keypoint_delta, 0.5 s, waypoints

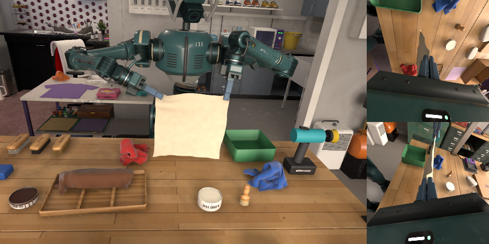R -71 313 881, 88 48 2, 26 -44 -86, 2. L 177 306 889, -13 97 -20, 3 -20 -98, 2. Base. Camera 604, 2 43 90, 100 -6 0

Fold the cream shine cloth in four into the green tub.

R503536464496506497494511504 L500542461501503511501500502 B500500500
